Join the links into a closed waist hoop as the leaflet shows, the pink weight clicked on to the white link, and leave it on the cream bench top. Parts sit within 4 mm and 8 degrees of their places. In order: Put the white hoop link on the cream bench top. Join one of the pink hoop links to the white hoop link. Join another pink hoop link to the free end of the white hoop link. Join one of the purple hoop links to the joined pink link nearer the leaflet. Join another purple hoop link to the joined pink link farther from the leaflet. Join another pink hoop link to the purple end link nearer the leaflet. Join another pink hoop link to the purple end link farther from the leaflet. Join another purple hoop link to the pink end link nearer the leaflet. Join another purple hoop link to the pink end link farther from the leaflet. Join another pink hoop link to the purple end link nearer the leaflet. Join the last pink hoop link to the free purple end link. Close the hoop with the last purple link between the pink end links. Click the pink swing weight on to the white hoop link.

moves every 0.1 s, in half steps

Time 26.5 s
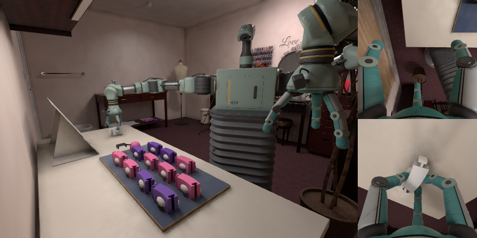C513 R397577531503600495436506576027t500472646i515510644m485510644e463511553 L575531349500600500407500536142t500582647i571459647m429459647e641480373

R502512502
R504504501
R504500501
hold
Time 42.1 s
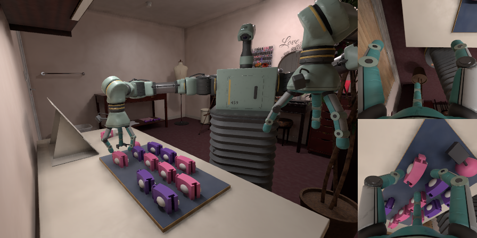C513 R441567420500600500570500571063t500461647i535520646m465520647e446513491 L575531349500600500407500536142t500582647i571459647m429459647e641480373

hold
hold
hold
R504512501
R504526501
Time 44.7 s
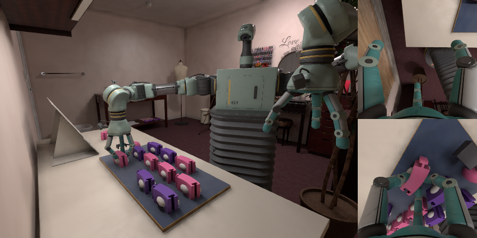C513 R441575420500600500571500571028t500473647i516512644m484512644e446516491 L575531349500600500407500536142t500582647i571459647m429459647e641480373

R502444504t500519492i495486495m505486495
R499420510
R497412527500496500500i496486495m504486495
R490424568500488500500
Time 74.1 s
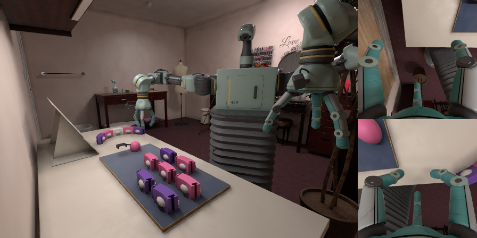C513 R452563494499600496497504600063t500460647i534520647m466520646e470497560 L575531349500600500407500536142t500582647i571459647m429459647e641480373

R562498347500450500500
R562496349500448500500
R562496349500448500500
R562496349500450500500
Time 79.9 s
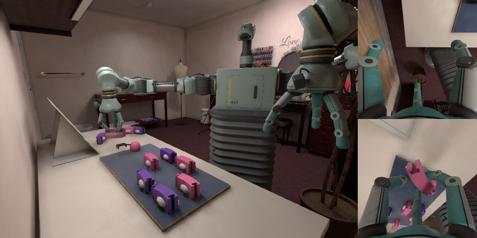C513 R421557452501600505587496550030t500479644i526513646m484509644e447510512 L575531349500600500407500536142t500582647i571459647m429459647e641480373

R377498610504612501500
R379500610504606501500
R384510605502594502500
R395520596502580500500
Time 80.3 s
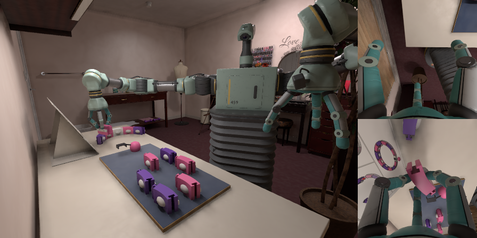C513 R402557469505600505600496495030t500479644i526513646m484509644e447510517 L575531349500600500407500536142t500582647i571459647m429459647e641480373

R422532572502556502500t501507497i479486489m506505499
R453538544502534502500
R480528519
R495512507500504502500
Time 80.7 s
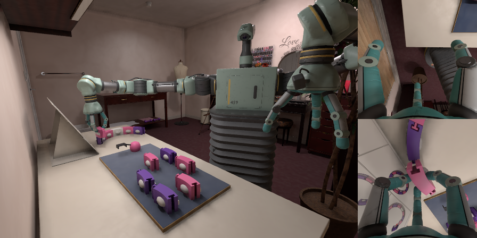C513 R391564479506600504595496468030t500479644i526513646m483510644e447511514 L575531349500600500407500536142t500582647i571459647m429459647e642480373

hold
hold
hold
R504500498500510498500
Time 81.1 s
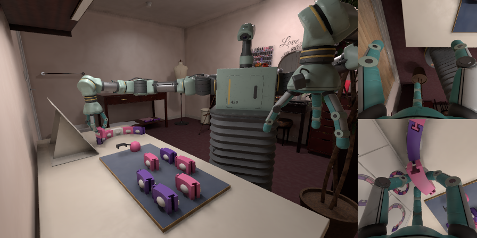C513 R391564479506600504595496468030t500479644i526513646m483510644e447511514 L576531349500600500407500536142t500582647i571459647m429459647e642480373

R503504494500520496500
R503504494500520496500
hold
R504498500
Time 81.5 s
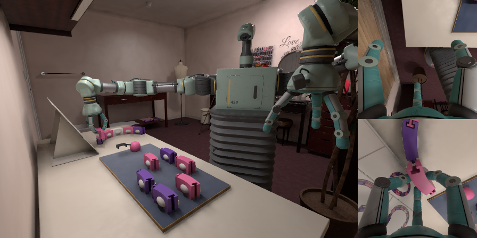C513 R391565478508600503591494459030t500479644i526513646m483510644e447512512 L575531349500600500407500536142t500582647i571459647m429459647e642480373

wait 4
R504496501
hold
hold
R504498503
R504500503498500502500t501506497i479486488
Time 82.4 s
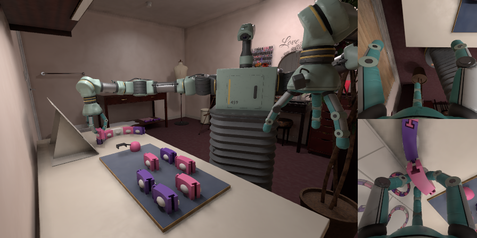C513 R391566478508600503591494459030t500479644i526513646m483510644e447512512 L575531349500600500407500536142t500582647i571459647m429459647e642480373

R504504503
R504508503
R504510501
R502512502
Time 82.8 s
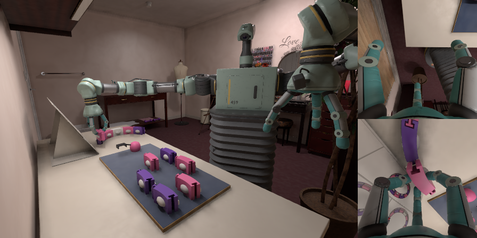C513 R391568478507600503591495459030t500479644i526513646m483510644e447512514 L576531349500600500407500536142t500582647i571459647m429459647e642480373

R502518502
R502524504
R502532504
R504534501
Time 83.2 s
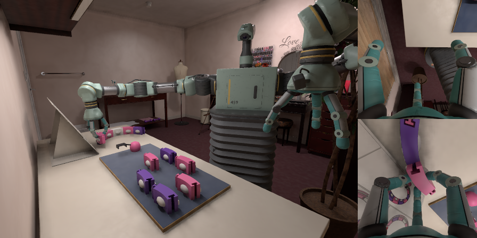C513 R391572478507600503591495459030t500479644i526513646m483510644e447514514 L575531349500600500407500536142t500582647i571459647m429459647e642480373

R504532501
R504526501
R502518502
R502512500
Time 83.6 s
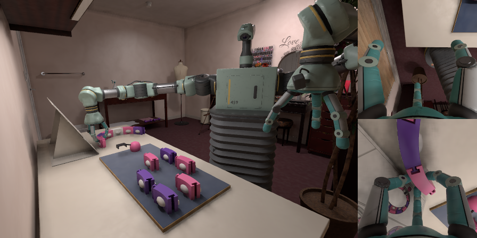C513 R391578478507600503591494459030t500479644i526513646m483510644e447515514 L575531349500600500407500536142t500582647i571459647m429459647e642480373

R504504500
hold
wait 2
Rt501505498i479487489m505505499
Rt501504499i481488491m504505500
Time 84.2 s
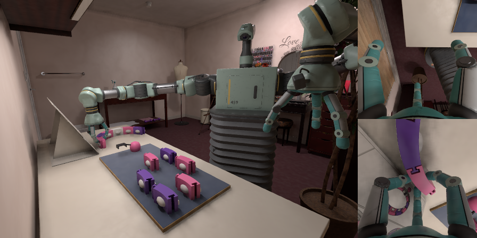C513 R391578478507600503591494459030t500479644i526513646m483510644e447516513 L576531349500600500407500536142t500582647i571459647m429459647e642480373

Rt501503499i486491494m502503500
Rt500501500i495497499m501501500
R502494502t500499500i501500500m500500499
Rt500498500i502500500m499501500
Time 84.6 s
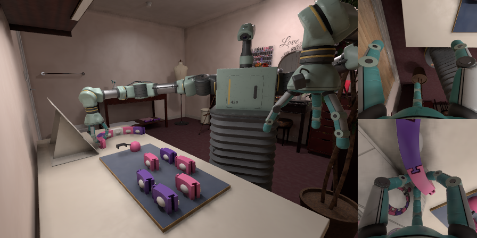C513 R391578478507600503591494459032t500478644i527515647m482509644e447516513 L576531349500600500407500536142t500582647i571459647m429459647e642480373

R502492502t500500499i499499500m500501500
R504488501t500499499i500500499m499501500
R504482501t500496500i502501499m497503500
R504462501t500484502i510506500m486509502
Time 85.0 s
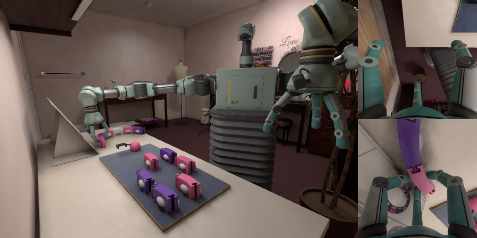C513 R391577478507600503591494459035t500476644i528515646m481510644e447515514 L575531349500600500407500536142t500582647i571459647m429459647e642480373

R510444497500498500500t500483502i511507500m486509502
R530432478500494500500t500488502i506505500m488507502
R557434453500488502500i500501500m493504501
R587450423500482502500
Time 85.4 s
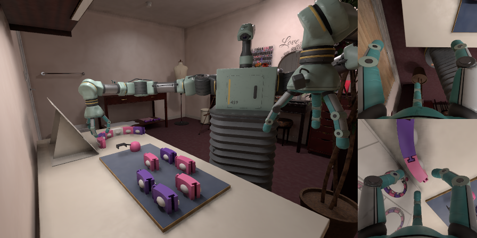C513 R393569476507600503592494461063t500461646i537521646m468518646e447512516 L575531349500600500407500536142t500582647i571459647m429459647e642480373

R609468402500476502500
R622486392498472500500
R627494388498468500500
R627498388498466500500
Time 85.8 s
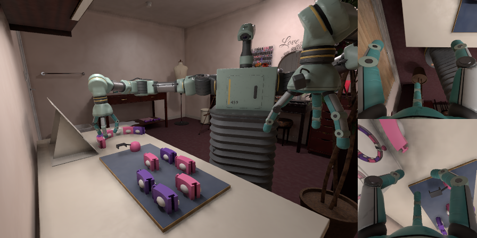C513 R411563459505600504597496474063t500460646i535520647m466520647e447512515 L576531349500600500407500536142t500582647i571459647m429459647e641480373

R627498388498466500500
R625496388498466500500
R625496388498464500500
R627498388498462500500
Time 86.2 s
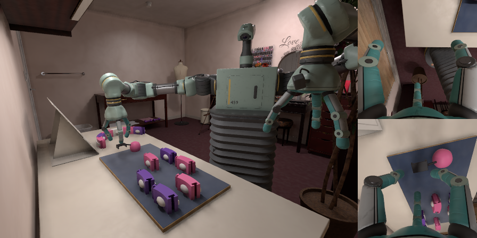C513 R436563436503600504600497498063t500460646i535520647m466520647e446516503 L575531349500600500407500536142t500582647i571459647m429459647e641480373

R627498388498462500500
R625496388496462500500
R625496388496462500500
R625496388496462500500e528504370
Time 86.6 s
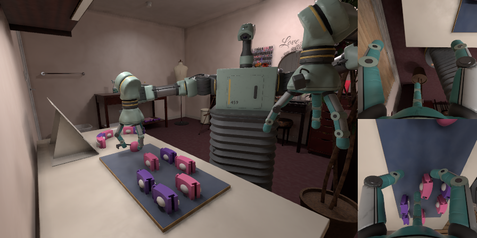C513 R458563416502600503598498522063t500460646i535520647m466520647e448520483 L575531349500600500407500536142t500582647i571459647m429459647e641480373

R625498390498464500500
R625496390498464500500
R625496388496466500500e558490364
R625496388496466500500
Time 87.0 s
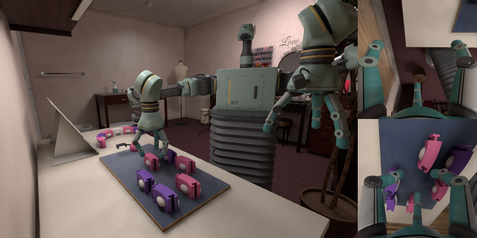C513 R480564396501600502590498543063t500460646i535520647m466520647e455519460 L576531349500600500407500536142t500582647i571459647m429459647e641480373

R623496388496468500500
R622500394496470500500
R613504401496476500500
R587512425498482500500
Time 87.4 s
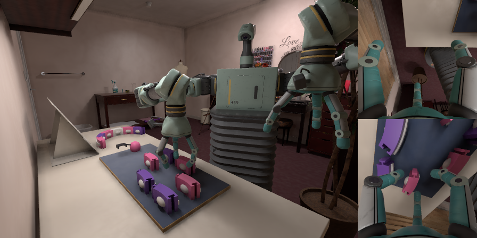C513 R501564377500600501581499559063t500460646i535520647m466520647e469517438 L576531348500600500407500536142t500582647i571459647m429459647e641480373

R558520450498488500500
R529518476
R511510493
hold
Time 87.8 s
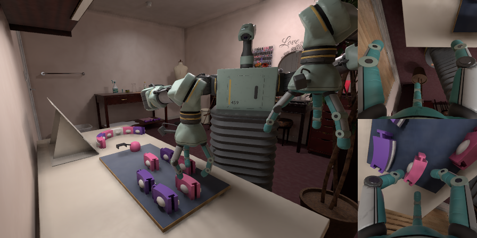C513 R509567370500600500578500563063t500460646i535520647m466520647e476518432 L576531348500600500407500536142t500582647i571459647m429459647e641480373

hold
hold
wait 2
R498498502
hold
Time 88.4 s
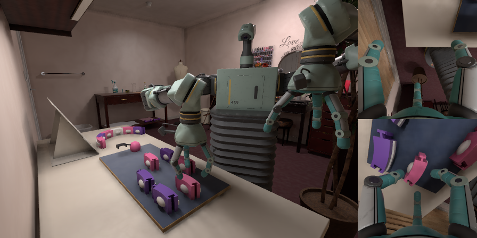C513 R509567370500600500578500563063t500460646i535520647m466520647e476519432 L576531348500600500407500536142t500582647i571459647m429459647e642480373

hold
hold
R500512504
R499526506
R499538506
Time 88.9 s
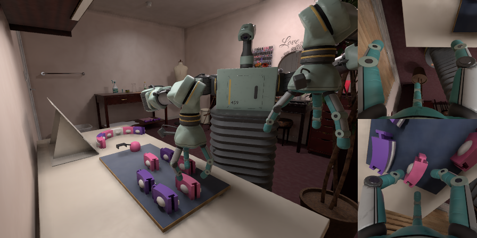C513 R508569370500600500578500563063t500460646i535520647m466520647e476520432 L576531349500600500407500536142t500582647i571459647m429459647e641480373

R499536506
R500526504
R500514502t500504500i496498500m503498500
Rt500512500i490494500m510494500
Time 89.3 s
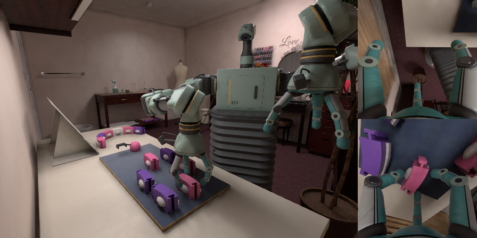C513 R508575371500600500578500563063t500460646i535520647m466520647e476524433 L576531348500600500407500536142t500582647i571459647m429459647e641480373

Ri490494500m510494500
R502498502t500512500i490494500m510494500
Rt500501500i498499500m502499500
Rt500506498i493496497m507496497
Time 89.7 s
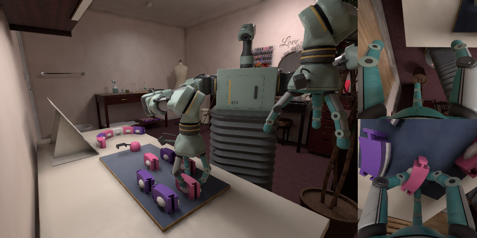C513 R508575371500600500578500563041t500472647i525515647m476515647e476524433 L576531349500600500407500536142t500582647i571459647m429459647e641480373

Rt500511495i486491493m514491493
Rt500515494i482489491m518489491
Rt500514494i486491493m514491493
Rt500516494i490490495m510490495
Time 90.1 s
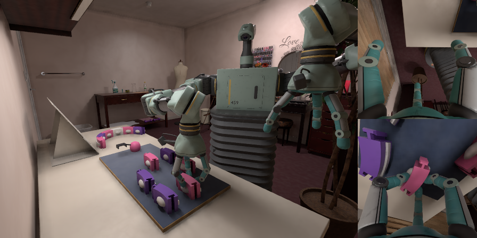C513 R508575371500600500578500563029t500473646i516513643m484513643e476524433 L576531348500600500407500536142t500582647i571459647m429459647e641480373

Rt500517494i494490497m506490497
Rt500517493i495489497m505489497
Rt500516494
Ri495488496m505488496
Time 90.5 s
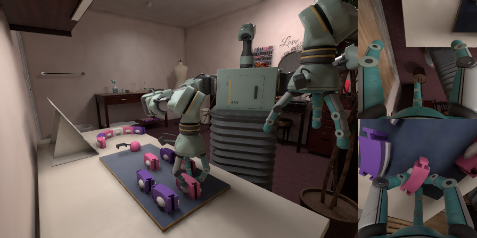C513 R508575371500600500578500563027t500474646i515513644m485513644e476524433 L576531349500600500407500536142t500582647i571459647m429459647e641480373

R500494502
R500474502i496487496m504487496
R499450504
R497424508
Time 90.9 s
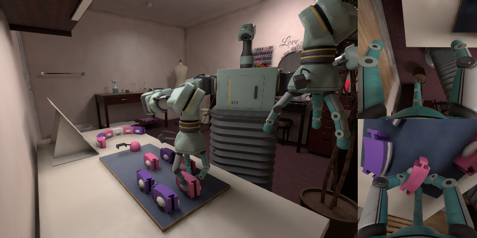C513 R508572370500600500578500563027t500473647i515511644m485511644e476521433 L576531348500600500407500536142t500582647i571459647m429459647e641480373

R490414519t500517493i498488496m503488496
R469422546
R445440577e441476562
R425464608i499488497m502488497
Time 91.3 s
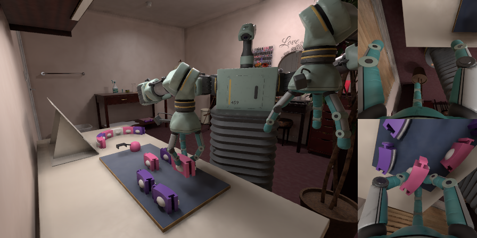C513 R504559377500600500578500563027t500472647i515511644m485511644e470513438 L576531348500600500407500536142t500582647i571459647m429459647e642479373

R417480625500498500500
R416492635500498502500
R418496637t500518492i500487497m500488497
R422496639
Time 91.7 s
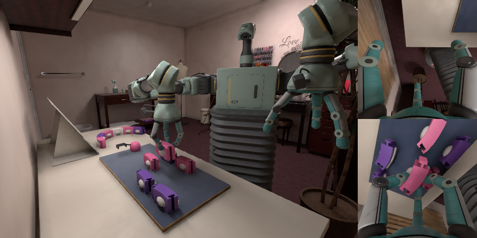C513 R489557399499600499577501563028t500472647i516511644m485511644e455513460 L576531349500600500407500536142t500582647i571459647m429459647e642479373

R426498638
R431496642500500502500
R435496643
R437496645500498502500
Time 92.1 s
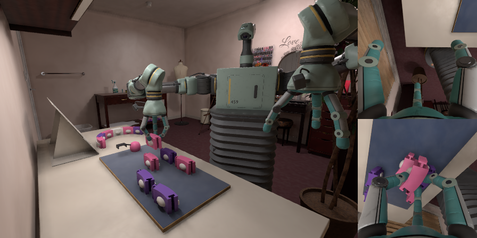C513 R475557424498600498577502563028t500471647i516510644m485510644e447512487 L575531349500600500407500536142t500582647i571459647m429459647e642479373

R441498646
R446496648
R450496649500500502500
R454496649e543470672
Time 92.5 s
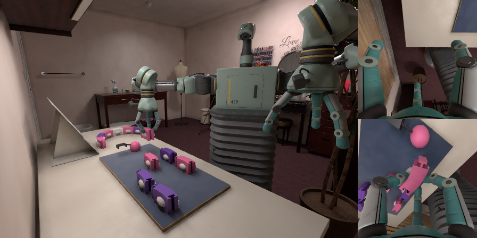C513 R465557450498600498577503564028t500471647i516510644m485510644e448508518 L575531349500600500407500536142t500582647i571459647m429459647e641479373

R458498650500498502500e558468672
R462496652e575464664
R465494654e588468656
R469496655500500502500e603466648
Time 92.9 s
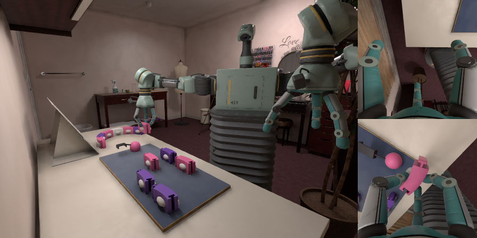C513 R457557477497600498576504565028t500471647i516510644m485510644e460502548 L575531349500600500407500536142t500582647i571459647m429459647e641480373

R473496655498500502500e613472633
R477500656e619472616
R479500654t500520491i500489497e619478600
R484510647e613486583
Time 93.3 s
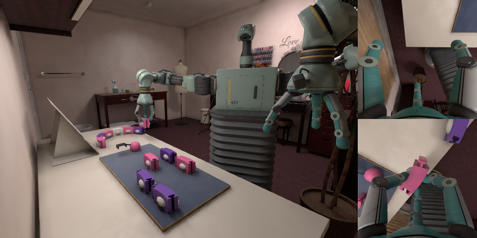C513 R452557504496600497576505565028t500471647i516510644m485510644e481497571 L576531349500600500407500536142t500582647i571459647m429459647e641480373

R488522634500500502500
R494534599
R498538563
R499526526
